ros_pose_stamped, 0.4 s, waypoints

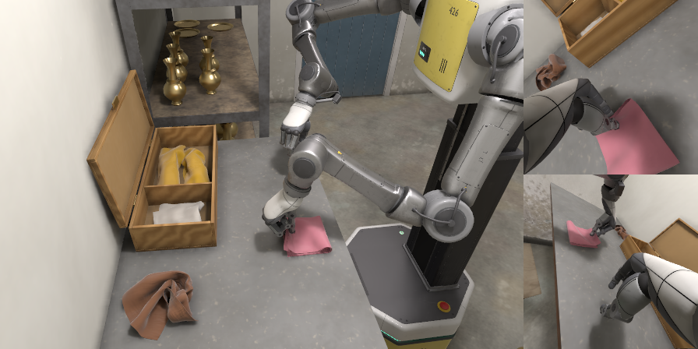R 489 -21 82, 4 6 -100, 67 74 7, 21, tips 14 25 134, 16 77 135, 7 47 80, -11 43 72. L 561 259 32, -34 0 -94, -94 -1 34, 0, tips 17 -43 135, 18 -59 137, 7 -49 68, -12 -47 60. Base. Camera 710 924 742, -9 -78 -61, -99 12 0
right_pose: {position: {x: 0.4889, y: -0.0207, z: 0.0818}, orientation: {x: 0.357, y: 0.933, z: 0.036, w: 0.008}}
right_gripper: {position: 0.0207}
right_thumb: {thumb_x: 0.0144, thumb_y: 0.0251, thumb_z: 0.1341}
right_index: {index_x: 0.0161, index_y: 0.0767, index_z: 0.1353}
right_middle: {middle_x: 0.0071, middle_y: 0.0474, middle_z: 0.0797}
right_ring: {ring_x: -0.0107, ring_y: 0.0432, ring_z: 0.0718}
left_pose: {position: {x: 0.5613, y: 0.2589, z: 0.0321}, orientation: {x: 0.698, y: -0.695, z: -0.123, w: 0.121}}
left_gripper: {position: 0.0000}
left_thumb: {thumb_x: 0.0172, thumb_y: -0.0431, thumb_z: 0.1353}
left_index: {index_x: 0.0180, index_y: -0.0587, index_z: 0.1366}
left_middle: {middle_x: 0.0072, middle_y: -0.0487, middle_z: 0.0675}
left_ring: {ring_x: -0.0115, ring_y: -0.0470, ring_z: 0.0603}
base: {forward: 0.0000, left: 0.0000, turn_left: 0.000}

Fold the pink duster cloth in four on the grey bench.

right_gripper: {position: 0.0211}
right_thumb: {thumb_x: 0.0147, thumb_y: 0.0250, thumb_z: 0.1341}
right_index: {index_x: 0.0160, index_y: 0.0767, index_z: 0.1352}
right_middle: {middle_x: 0.0071, middle_y: 0.0474, middle_z: 0.0799}
right_ring: {ring_x: -0.0107, ring_y: 0.0436, ring_z: 0.0717}
left_pose: {position: {x: 0.5613, y: 0.2590, z: 0.0322}, orientation: {x: 0.698, y: -0.695, z: -0.123, w: 0.121}}
left_gripper: {position: 0.0271}
left_thumb: {thumb_x: 0.0142, thumb_y: -0.0209, thumb_z: 0.1337}
left_index: {index_x: 0.0162, index_y: -0.0813, index_z: 0.1349}
left_middle: {middle_x: 0.0067, middle_y: -0.0467, middle_z: 0.0797}
left_ring: {ring_x: -0.0108, ring_y: -0.0432, ring_z: 0.0707}
